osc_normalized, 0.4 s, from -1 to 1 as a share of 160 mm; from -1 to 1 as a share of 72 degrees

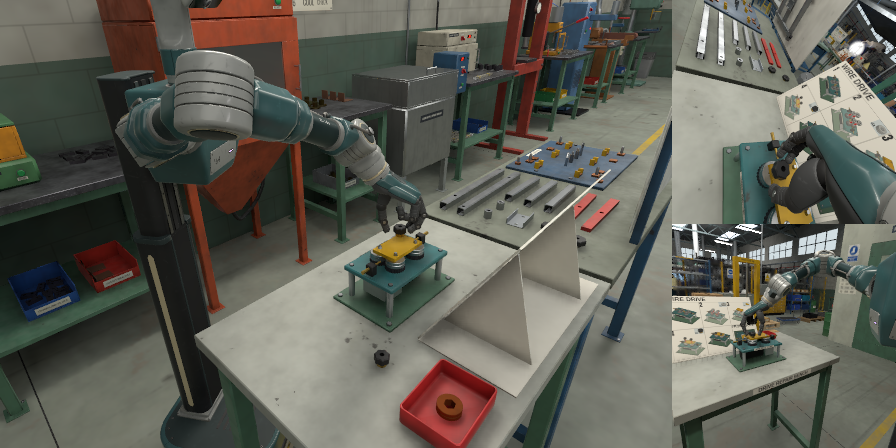R 539 -57 142, -1 0 -100, 95 30 -1, 37, tips 15 21 125, 24 73 126, 6 72 125, -10 41 66, -22 40 59. Base. Camera 585 -860 566, -20 86 -46, 98 21 -3

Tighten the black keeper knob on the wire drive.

[0.001, 0.008, 0.002, 0.005, -0.004, 0.387, 0.23, 0.000, 0.000, 0.000, 0.000, 0.000, 0.000, 0.000, 0.000, 0.000, 0.000, 0.000, 0.000, 0.000, 0.000, 0.000, 0.000, 0.000, 0.000]
